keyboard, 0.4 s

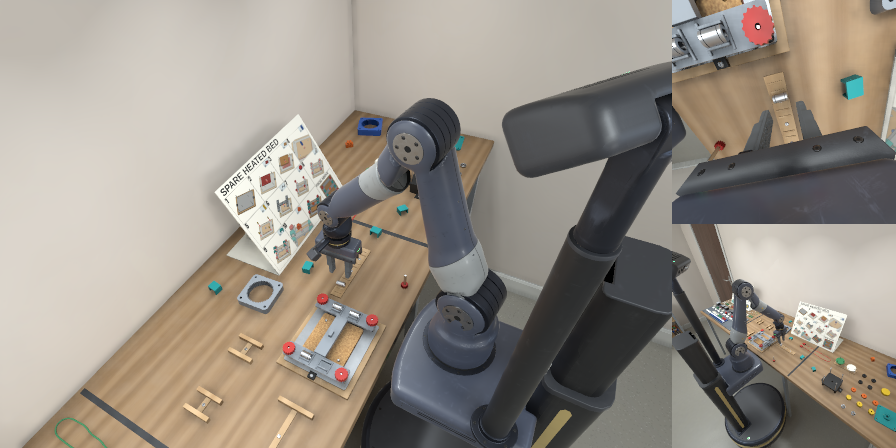R -41 873 720, 0 100 0, -90 0 44, 37. Base. Camera 1753, -4 70 72, 100 6 0

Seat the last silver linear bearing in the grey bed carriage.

> f26 s8
